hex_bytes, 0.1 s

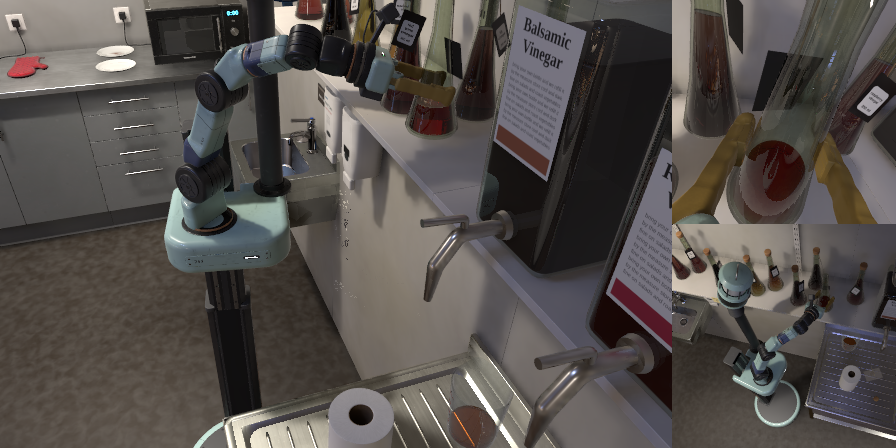R 168 314 843, 96 28 3, 3 0 -100, 56. Camera 1885, 0 57 82, 100 -1 0

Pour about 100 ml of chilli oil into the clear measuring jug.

7DF7DC83B80C804801892
